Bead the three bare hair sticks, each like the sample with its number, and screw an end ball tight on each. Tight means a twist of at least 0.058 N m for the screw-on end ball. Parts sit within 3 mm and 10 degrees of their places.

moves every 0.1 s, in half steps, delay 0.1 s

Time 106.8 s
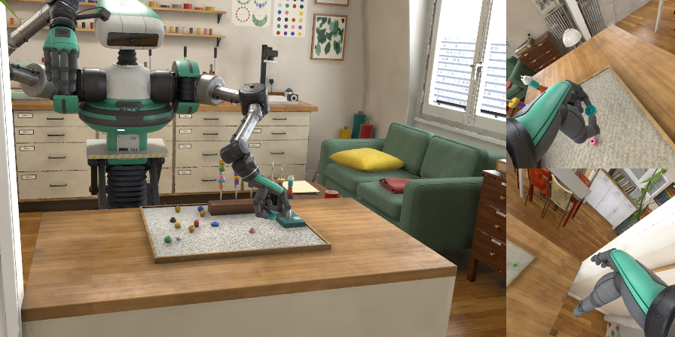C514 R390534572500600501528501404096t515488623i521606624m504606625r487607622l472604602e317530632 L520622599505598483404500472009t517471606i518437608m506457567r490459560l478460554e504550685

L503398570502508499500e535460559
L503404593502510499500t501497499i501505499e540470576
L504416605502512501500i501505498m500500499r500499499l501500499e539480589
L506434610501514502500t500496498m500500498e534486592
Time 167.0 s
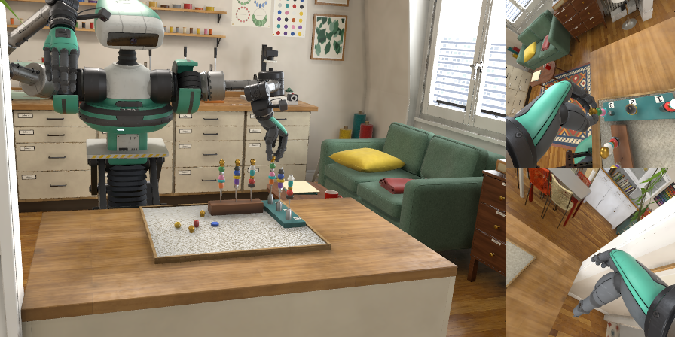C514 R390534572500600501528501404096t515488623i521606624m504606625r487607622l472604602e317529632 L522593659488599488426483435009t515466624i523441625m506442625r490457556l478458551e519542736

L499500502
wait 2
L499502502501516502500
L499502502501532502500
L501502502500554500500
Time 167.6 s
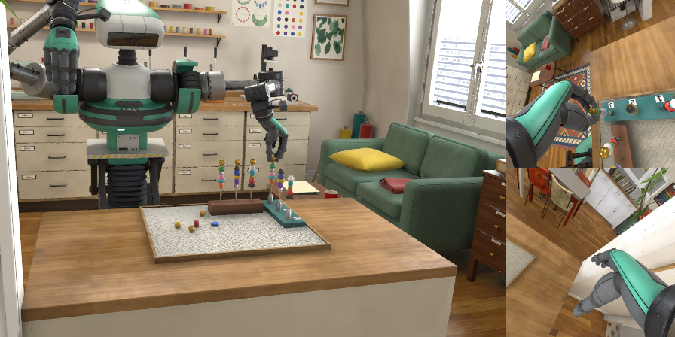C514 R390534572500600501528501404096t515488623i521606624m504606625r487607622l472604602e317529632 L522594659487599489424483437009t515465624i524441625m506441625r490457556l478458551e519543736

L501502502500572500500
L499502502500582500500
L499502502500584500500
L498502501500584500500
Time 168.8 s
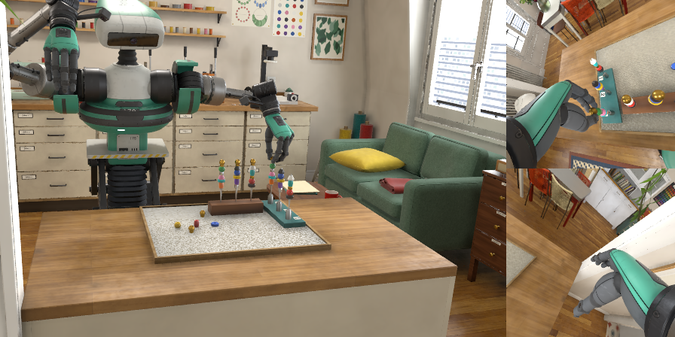C514 R390534572500600501528501404096t515488623i521606624m504606625r487607622l472604602e317529632 L522594660491598515440483578009t515465625i524441625m506442625r490457556l478458551e513559759

L497500503501584502500
L497502503500584500500
L495502504498584501500e517478464
L495500504498584501500
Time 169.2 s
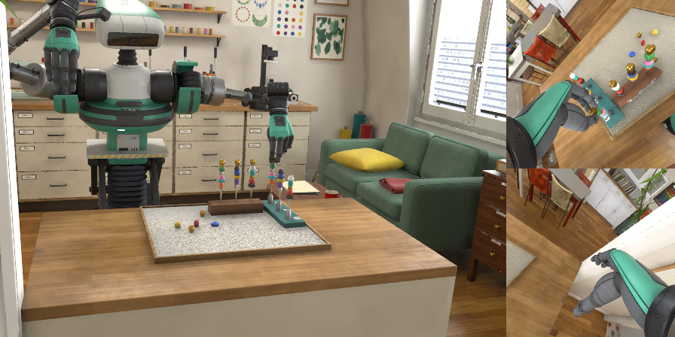C514 R390534572500600501528501404096t515488623i521606624m504606625r487607622l472604602e317529632 L522594660499598518493482598009t515466625i524441625m506442625r490457556l478458551e513560760

L497500503500584500500
L497502503500582500500
L495502505500582500500t500488496
L495500505500584500500
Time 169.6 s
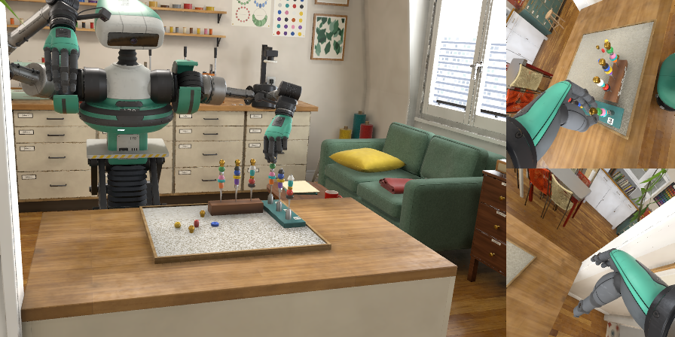C514 R390534572500600501528501404096t515488623i521606624m504606625r487607622l472604602e317529632 L522594659509598515549482586009t516466625i524441625m506442625r490457556l478458551e515557755

L497500505500584500500
L497502505501584502500
L497502505501584502500
L497502505500582500500
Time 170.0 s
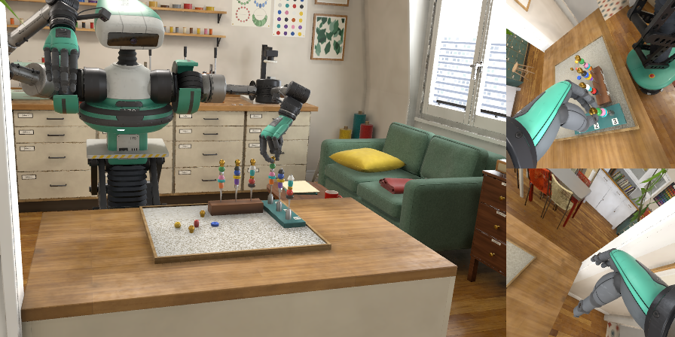C514 R390534572500600501528501404096t515488623i521606624m504606625r487607622l472604602e317529632 L522594659516598508588482545009t515465624i524441625m506442625r490457556l478458551e518550747

L497502505500582500500
L497502505500584500500
L497502505500584500500e501464427
L499500504500584500500
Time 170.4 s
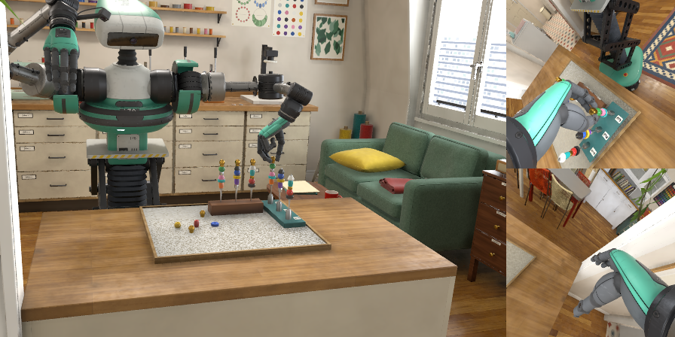C514 R390534572500600501528501404096t515488623i521606624m504606625r487607622l472604602e317529632 L522594659517598498598483489009t515466624i524441625m506442625r490457556l478458551e519545738

L500500506500582500500
L500502506502582499500
L499502504500582500500e495474445
L499502504500584500500
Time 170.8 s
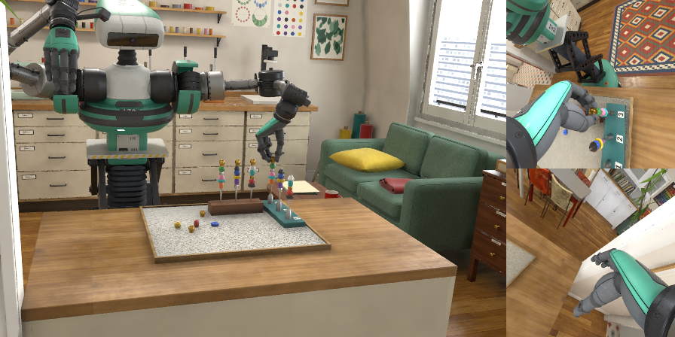C514 R390534572500600501528501404096t515488623i521606624m504606625r487607622l472604602e317529632 L522594659513599489576483437009t515466624i524441625m506442625r490457556l478458551e520541731

L499500504499580498500
L499502504499566498500
L499502504500546500500
L499500504500524500500
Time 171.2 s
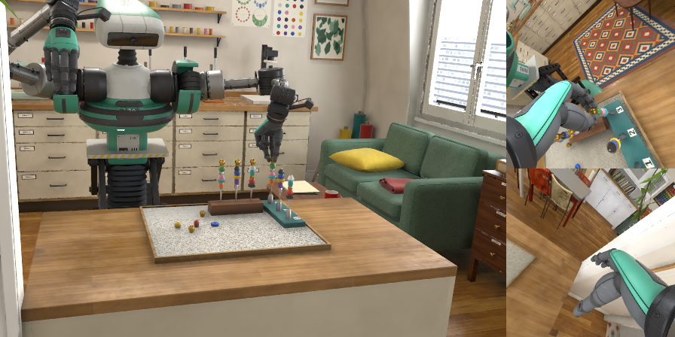C514 R390534572500600501528501404096t515488623i521606624m504606625r487607622l472604602e317529632 L522594659506598483533483407009t515465624i524441625m506442625r490457556l478458551e519539728

hold
L499502504499502498500
hold
hold
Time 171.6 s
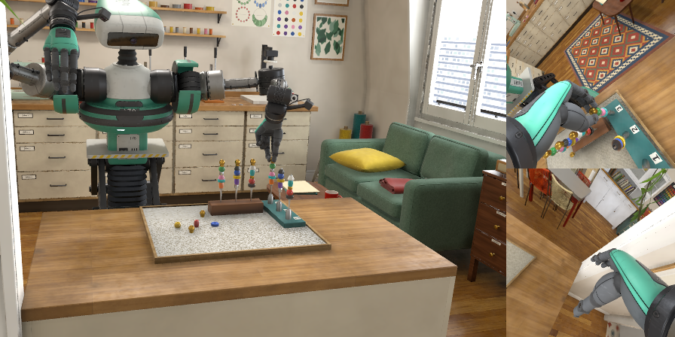C514 R390534572500600501528501404096t515488623i521606624m504606625r487607622l472604602e317529632 L522594659504598483522483404009t515465624i524441625m506442625r490457556l478458551e519539728

L499500504500496500500t500494498i499503499m500502499
L499500504500494500500t500499500i500501500m500501500
L499500504496492499500t500501500i500499500m500499500
L497500505491490496500t500502500i500498500m500498500
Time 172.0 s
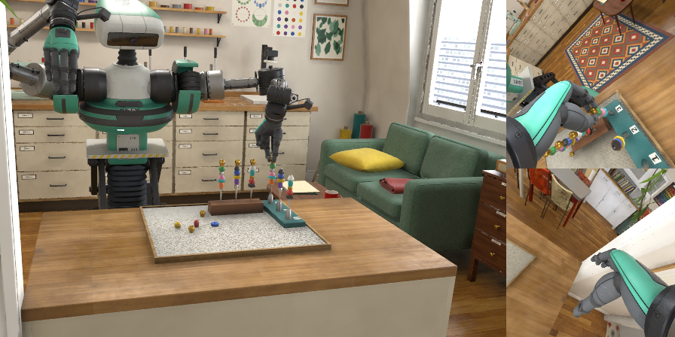C514 R390534572500600501528501404096t515488623i521606624m504606625r487607622l472604602e317529632 L522594659504598483524483404010t514466624i524441625m506441625r490457556l478458551e519539728

L498502507488476495500t500502500i500497500m500498500
L498502507488458495500t500503500i500497500m500497500
L497502505488430495500t500505500i500495500m500494500r500501504l500501503
L495500504490406492500t501504500e497498505
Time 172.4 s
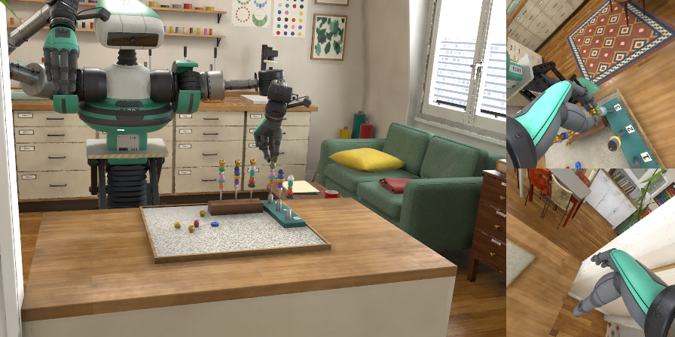C514 R390534572500600501528501404096t515488623i521606624m504606625r487607622l472604602e317529632 L522594659511597478539475411015t514469625i524438626m506439625r490457556l478458551e520541732

L494500502491392490500r500502507l501502506
L494500502493390489500m501499500
L494502502496390493500r500500503l500500503
L496502499497390497500r500500502l500500502
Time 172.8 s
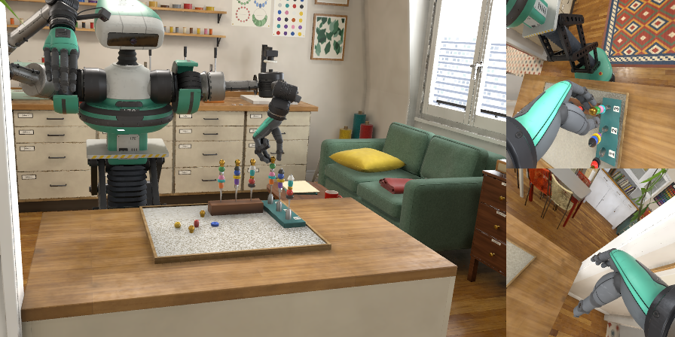C514 R390534572500600501528501404096t515488623i521606624m504606625r487607622l472604602e317529632 L522594659531594486584466458023t515472625i524434626m506434625r490459563l479461556e519544737

L498500499498390501500r500500502l500500502
L499500498498392501500
L499500498498392501500
L500502500500390500500r500501501
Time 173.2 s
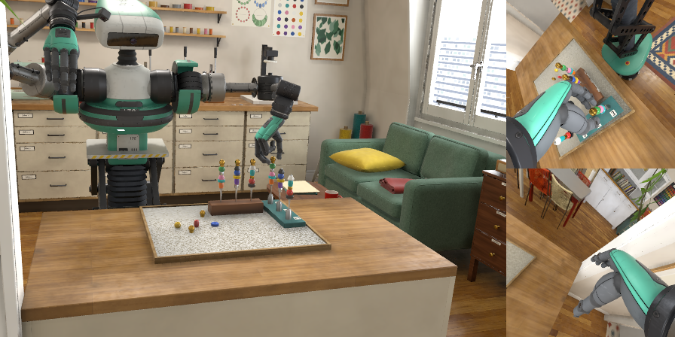C514 R390534572500600501528501404096t515488623i521606624m504606625r487607622l472604602e317529632 L522594659533594511589465528024t515473625i524434626m507434625r490459565l478461559e519547743

L502502499500390500500
L502500499499390498500
L502500501498390499500
L502502501498390501500
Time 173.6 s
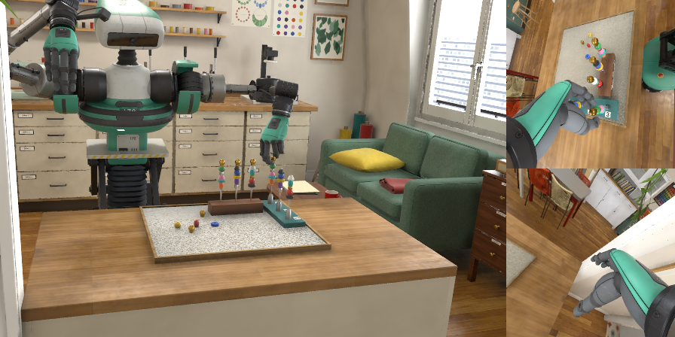C514 R390534572500600501528501404096t515488623i521606624m504606625r487607622l472604602e317529632 L522594659517594531544465582024t515473625i524434626m507434625r490460566l478461559e518551749

L505500503498390501500e500502492
L503500503500392500500
L504500505500390500500
L504500505500390500500
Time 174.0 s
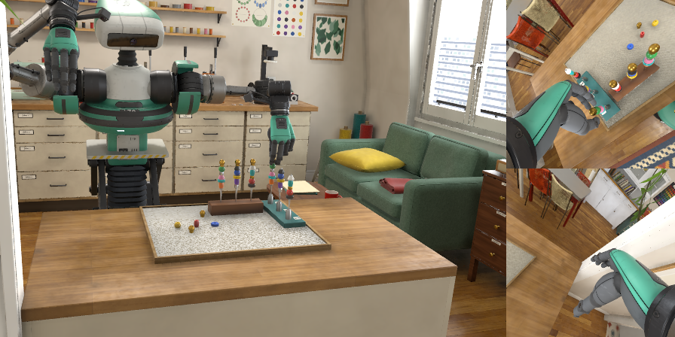C514 R390534572500600501528501404096t515488623i521606624m504606625r487607622l472604602e317530632 L522594659491594533475466590024t515473625i524434626m507434625r490460566l478461559e516553752

L504502505500390500500
L502502506501390498500
L502502508502390499500
L502502508500390500500
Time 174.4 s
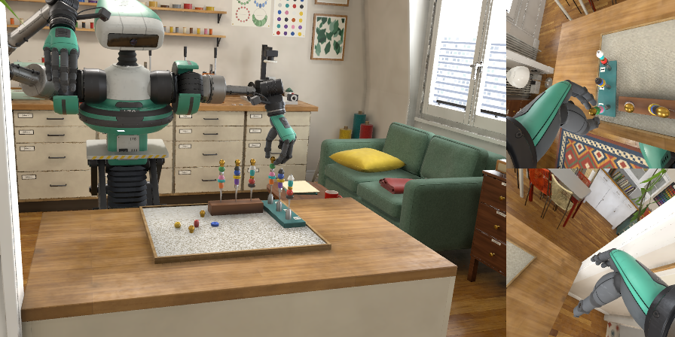C514 R390534572500600501528501404096t515488623i521606624m504606625r487607622l472604602e317530632 L522594659471594517419466548024t515473625i524434626m507434625r490460566l478461559e517552751

L500502508500390500500
L498500509500390500500e512470445
L498500509500390500500e511468443
L498500509502390499500
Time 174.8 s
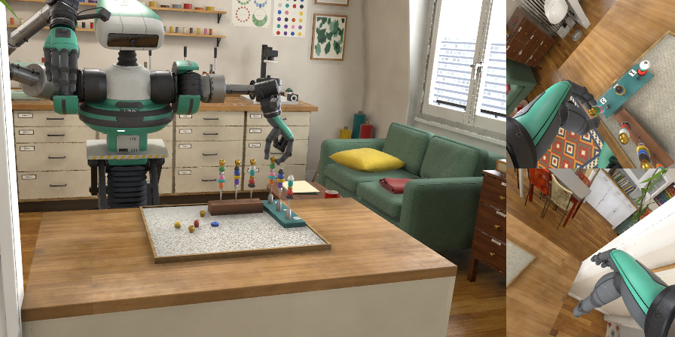C514 R390534572500600501528501404096t515488623i521606624m504606625r487607622l472604602e317530632 L522594659467594492409466478024t515473625i524434626m507434625r490460566l478461559e518549747

L494504510502390499500
L493502506500394500500t500497500i500504500m500503500
L495500505500414500500t500494500i500506500m500505500
L497500505500440500500i500506500m500505500
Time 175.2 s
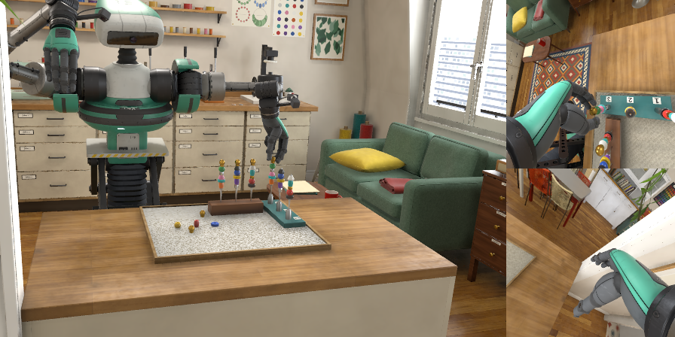C514 R390534572500600501528501404096t515488623i521606624m504606625r487607622l472604602e316529632 L522594660482594471448466421023t515472625i524434626m507434625r490460566l478461559e519546741

L499500504500470500500t500495500i500506500m500505500
Lt500495500i500506500m500505500
L499502504501502502500t500500499m500501500
L499502502500506500500t501495499i499502499m499502499
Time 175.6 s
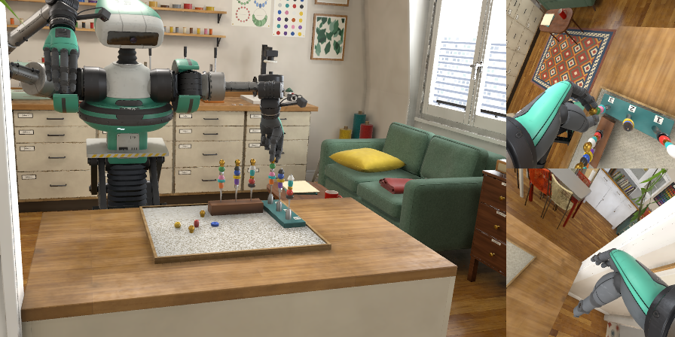C514 R390534572500600501528501404096t515488623i521606624m504606625r487607622l472604602e316529632 L522594660491594468472466410012t515467625i524441626m507440626r490460566l478461559e519546739

L499502502500506500500t501490497i499504498m499503498r500499498l501500498
L499500502500510500500t501488497m500504498r500500497
L501500502500524500500t501492497m500503498l501500497
L501500502500544500500r500500497
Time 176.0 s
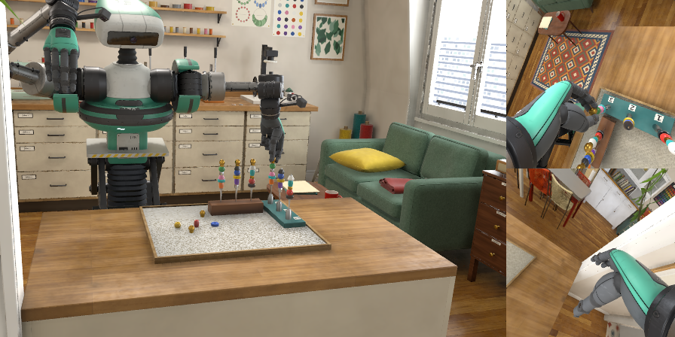C514 R390534572500600501528501404096t515488623i521606624m504606625r487607622l472604602e316529632 L522594659489594468468466411010t515466625i524441626m506440625r490460564l479460558e519546739

L502500501498576501500r500500497l500500498
L504500501498602501500t500493498l500500498
L504500499500614500500t500492498i499505498m500504499r500500497l500499498
L501500498500618500500t500490497l501499498
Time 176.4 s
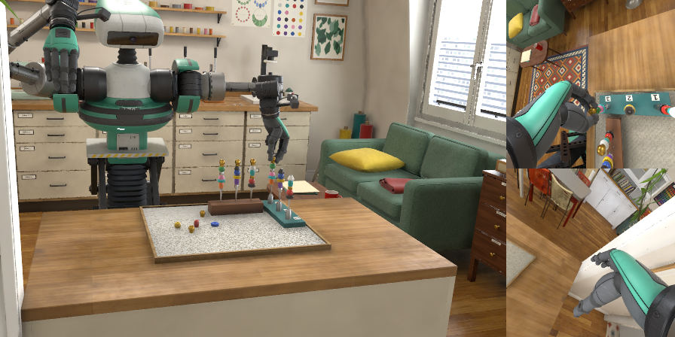C514 R390534572500600501528501404096t515488623i521606624m504606625r487607622l472604602e316529632 L522594659475594477431466436010t516466624i524441626m506440625r490460561l479460555e519547742

L499500496500618500500t500489497i498505498m500505498r500499497l500499498e498510509
L499500496500618500500l500499498
L499500496500618500500t500490497r500499498e498510507
L497500497498618501500l500499498
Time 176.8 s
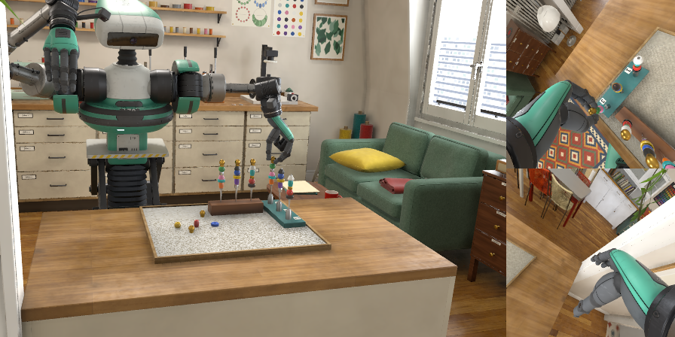C514 R390535572500600501528501404096t515488623i521606624m504606625r487607622l472604602e317530632 L522594659466594503406466506009t515465624i523442625m506441625r490459558l479459553e518549748

L496500499498618501500
L494498500498618501500t500490497r499499499
L494500500498618501500
L494500500500618500500
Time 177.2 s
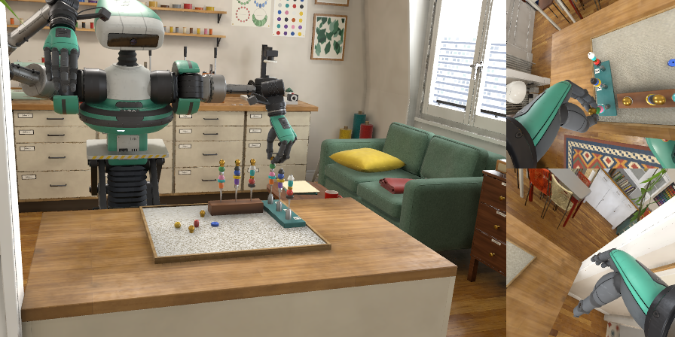C514 R390534572500600501528501404096t515488623i521606624m504606625r487607622l472604602e317530632 L522594659479594527441465573009t515465624i523441625m506441625r490459557l478458551e516550753

L492500502500618500500r500498499e509494466
L492500502498618501500e510492460
L493500504499618502500e512494453
L493500506500618500500e512486447
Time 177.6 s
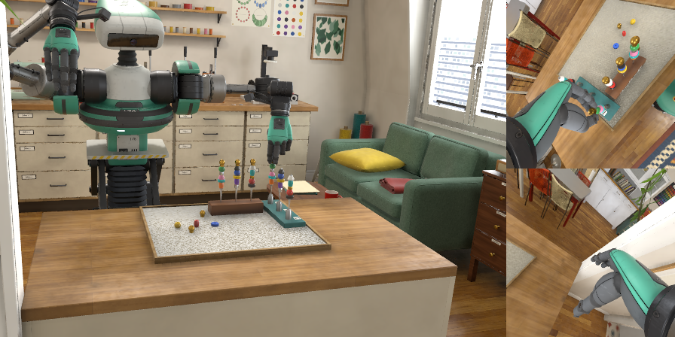C514 R390534572500600501528501404096t515488623i521606624m504606625r487607622l472604602e317530632 L522594659506594534513465593009t515466624i523442625m506441625r490457556l478458551e517550751

L493500506500618500500e513484442
L494500508500618500500e513482441
L494500508501618502500
L496500509501618502500
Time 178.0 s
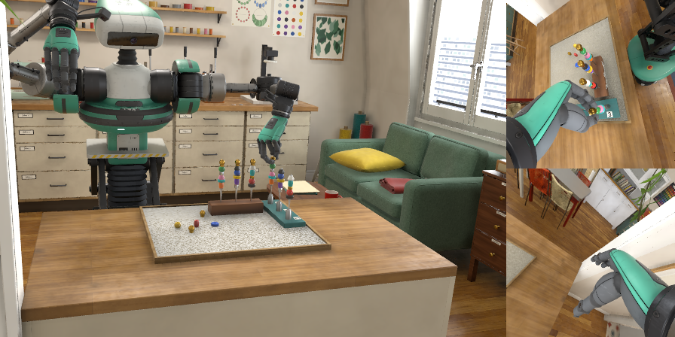C514 R390534572500600501528501404096t515488623i521606624m504606625r487607622l472604602e317529632 L522594659529594519577465554009t516465624i523441625m506441625r490457556l478458551e518548746

L496500509502620501500t498490497m500504498
L498500509502620499500
L498500509502618499500
L500500508502618499500
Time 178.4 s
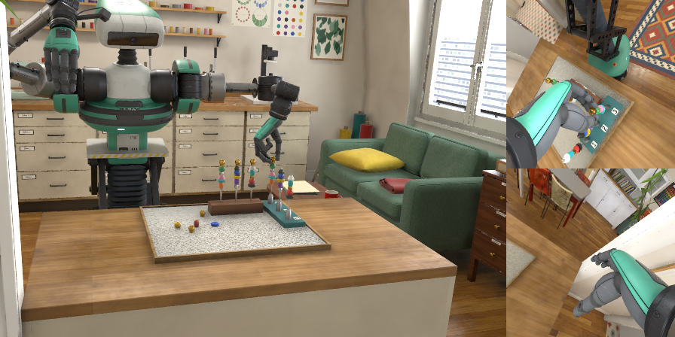C514 R390534572500600501528501404096t515488623i521606624m504606625r487607622l472604602e317529632 L522594659534594492592465480009t515465624i523441625m506441625r490457556l478458551e519547740

L502500508502618499500
L502500508502614499500
L502500508502594499500
L500500506502568499500
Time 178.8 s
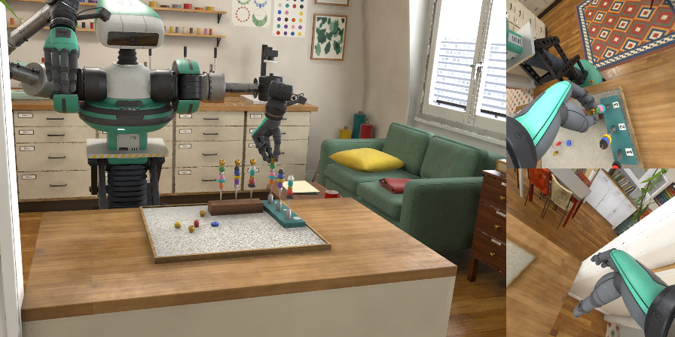C514 R390534572500600501528501404096t515488623i521606624m504606625r487607622l472604602e317529632 L522594659518594470549465420009t515465624i523441625m506440625r490457556l478458551e520547737

L499500504502536499500
hold
hold
hold
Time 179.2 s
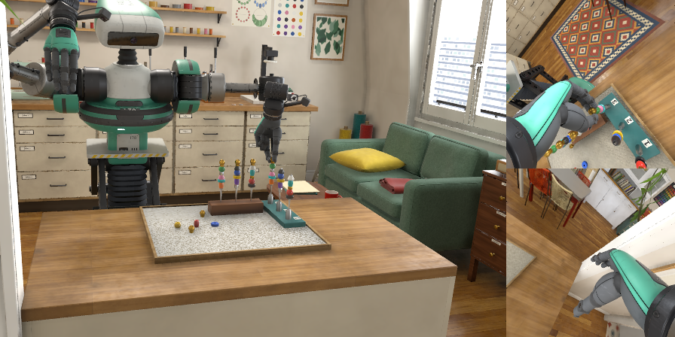C514 R390534572500600501528501404096t515488623i521606624m504606625r487607622l472604602e317529632 L522594659507594466521466409009t515465624i523441625m506440625r490457556l478458551e520547737

L497500505499498498500t499495499i500503499m500502499
L497500505500494500500t500499500i500501500m500501500
L497500505500492500500t500501500i500499500m500499500
L497500505502488499500t500501500i499498500m500498500
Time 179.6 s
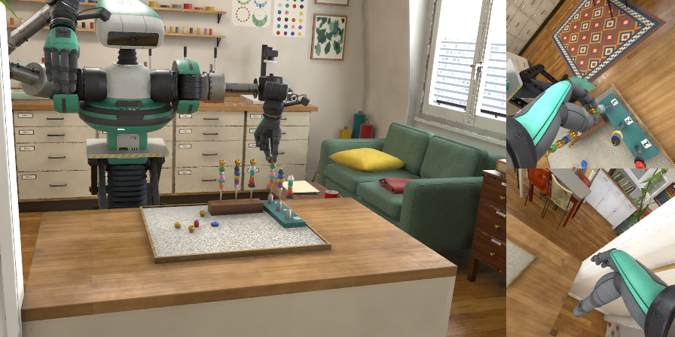C514 R390534572500600501528501404096t515488623i521606624m504606625r487607622l472604602e317529632 L522594659508594467524466409011t515466624i524441626m506440625r490457556l478458551e520547737

L497500505500474500500t500502500i499497500m500497500
L497500503500454500500t500502500i500497500m500497500
L494502502500424500500t500505500i500495500m500496500r500502504l500501503
L494502500499400498500r500501503
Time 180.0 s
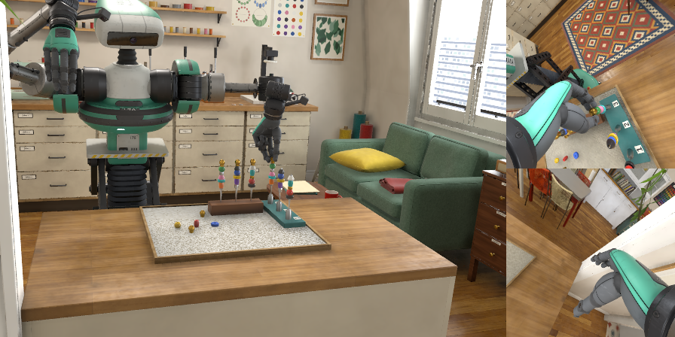C514 R390534572500600501528501404096t515488623i521606624m504606625r487607622l472604602e317529632 L522594659516594470544466417017t515469625i523438626m506437625r490457556l478458551e520547737

L496500499499386498500i500497500r500502507l501502506
L496500499500382500500m500499500r500500504l500501503
L496502499498382501500r500500504
L498502499498382501500r500500502l500500502
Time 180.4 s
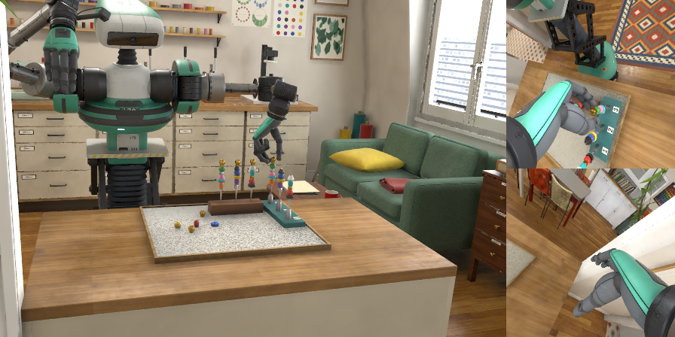C514 R390534572500600501528501404096t515488623i521606624m504606625r487607622l472604602e317529632 L522594659533594491590466472023t515473625i523434626m506434625r490459562l478460556e519548738

L499500498498382501500r500500502
L499500498500382500500
L501500498499384498500r500501501l500500502
L503502497499384498500r500501501
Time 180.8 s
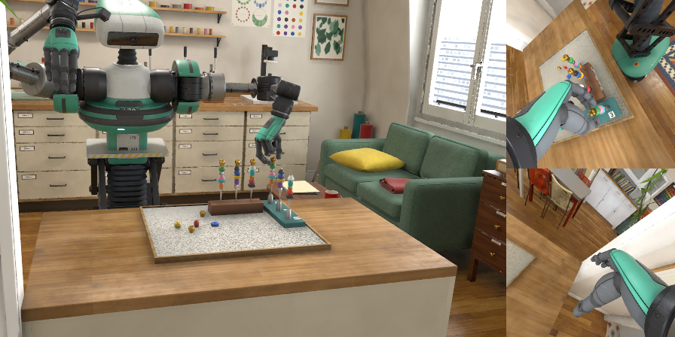C514 R390534572500600501528501404096t515488623i521606624m504606625r487607622l472604602e317529632 L522594659530594518581465547024t515473625i523434626m506434625r490458564l478460558e519548744

L504500499498382499500
L504500501498382501500r500501501l501501501
L505500503498382501500
L504502501499382498500r500500501
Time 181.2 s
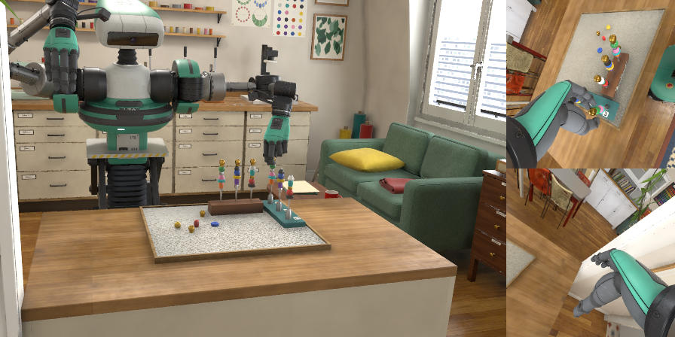C514 R390534572500600501528501404096t515488623i521606624m504606625r487607622l472604602e317529632 L522594659508594534521465591024t515473625i523434626m506434625r490460566l478461559e517547750

L505502503499382498500e505506486
L504502505500382500500
L504500505500382500500
L504498505499382498500
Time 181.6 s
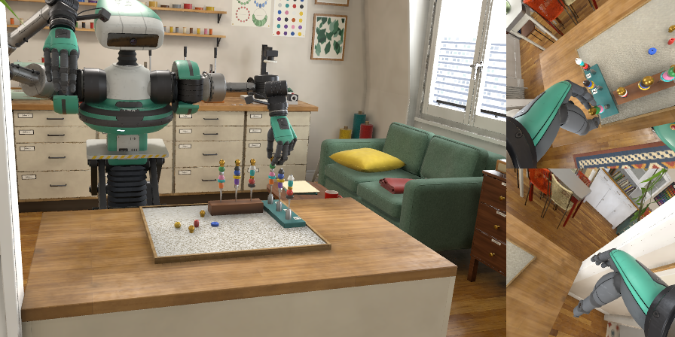C514 R390534572500600501528501404096t515488623i521606624m504606625r487607622l472604602e317530632 L522594659481594529447465577024t515473625i523434626m506434625r490460566l479461560e516548753

L502502508499382498500
L502502508500382500500
L500502508500382500500
L500502508502382499500
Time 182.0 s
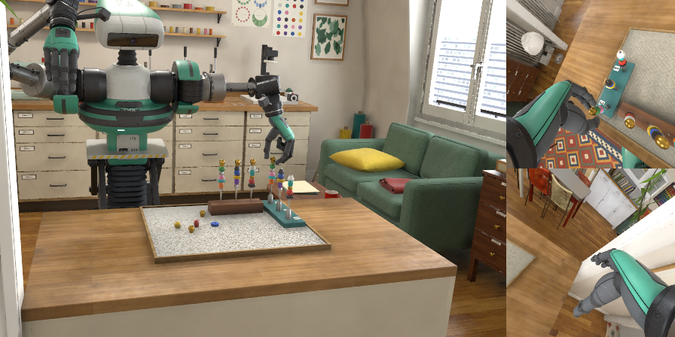C514 R390534572500600501528501404096t515488623i521606624m504606625r487607622l472604602e317530632 L522594659467594505407466514024t515473625i523434626m506434625r490460566l479461560e517547751

L498502509502382499500e515502436
L496502509500382500500e514500436
Re516498498 L494500508500382500500e510496439
L494504508501386502500t500497500i501503500m500502500
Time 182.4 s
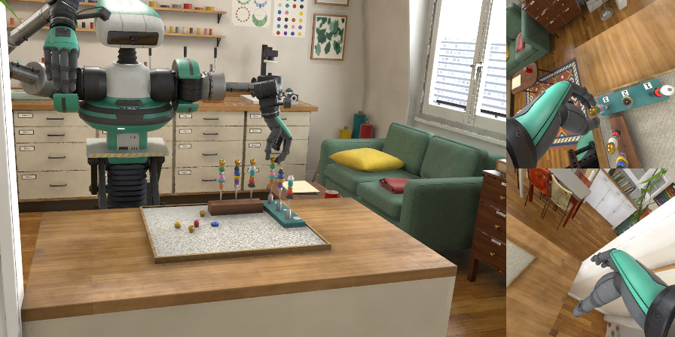C514 R390534572500600501528501404096t515488623i521606624m504606625r487607622l472604602e316529632 L522594659474594478426466442024t515473625i523434626m506434625r490460566l479461560e519547744

L497500505500408500500t500494500i501506500m500505500
L497502505502434501500
L497500505501466502500t500495500i500506500m500505500
L499500504500490500500t500495500i500506500m500505500
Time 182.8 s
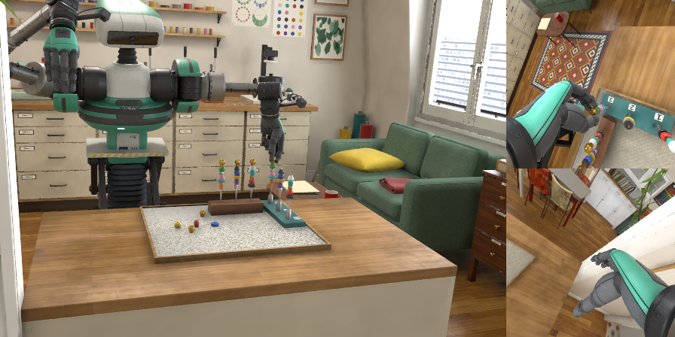C514 R390534572500600501528501404096t515488623i521606624m504606625r487607622l472604602e316529632 L522594659490594468471466410014t515468625i524439626m506438625r490460566l479461560e519547739

L499502504500504500500t500499500i499506500m500505500
L499502502500506500500t500497499i499502499m500501500
L499502502500506500500t501492497i499503498m500501498r500500499l500500499
L499500502500508500500t501487496i499505498m500503498r500500497l500500497
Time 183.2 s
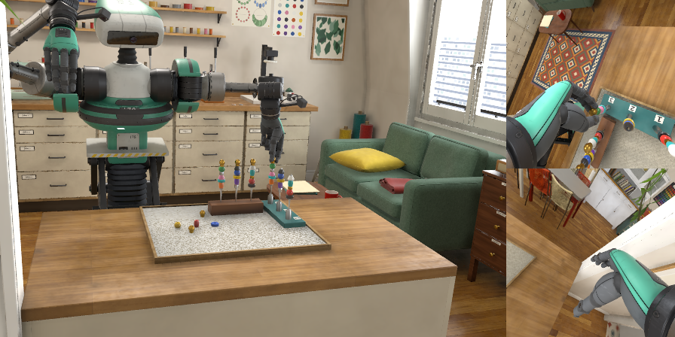C514 R390534572500600501528501404096t515488623i521606624m504606625r487607622l472604602e316529632 L522594660490594468470466411011t515468625i524442626m506441626r490460566l479461560e519547739

L501500502500524500500l501500497
L501500502498546501500t500491498i499505499r500500497
L502500501498576501500t500492498i499505498r500500497l501499497
L504500501500600500500
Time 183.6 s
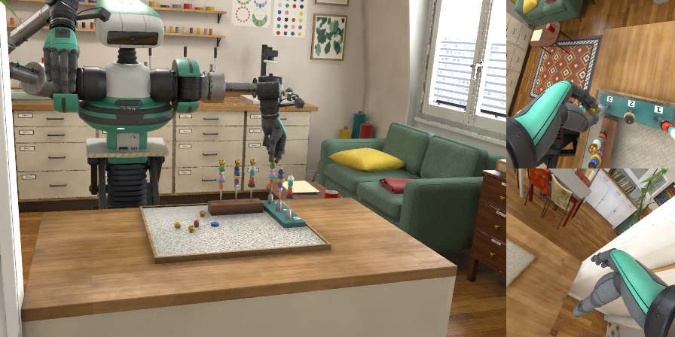C514 R390534572500600501528501404096t515488623i521606624m504606625r487607622l472604602e316529632 L522594659482594471451466420010t515466624i524442626m507440625r490460563l479461557e519547740

L504500499500614500500t501491497r500500497
L501500498500618500500t501490497i499505498m499505498r500500497l500500498
L499500496498618501500t501488496i498506498l500500498
L499500496498618501500r500499497l500500498
